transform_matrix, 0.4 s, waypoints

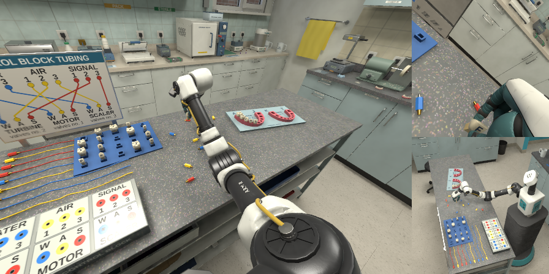R 594 -491 989, -2 -9 -100, 97 -24 0, 4, tips 15 32 124, 16 58 126, 6 45 63, -10 42 56, -22 42 51. Base. Head -46 35. Camera 99 -68 1385, 51 -58 -63, -71 -70 7
matrix: 0.237 0.971 -0.021 0.594 0.967 -0.238 -0.087 -0.491 -0.089 0.000 -0.996 0.989; gripper: 0.004; thumb: 0.015 0.032 0.124; index: 0.016 0.058 0.126; middle: 0.006 0.045 0.063; ring: -0.010 0.042 0.056; little: -0.022 0.042 0.051
base: 0.000 0.000 0.000
head: -0.799 0.618

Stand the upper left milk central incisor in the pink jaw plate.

matrix: 0.239 0.971 -0.021 0.525 0.967 -0.240 -0.086 -0.623 -0.088 0.001 -0.996 0.986; gripper: 0.000; thumb: 0.018 0.048 0.119; index: 0.019 0.042 0.120; middle: 0.006 0.044 0.063
base: 0.000 0.000 -0.001
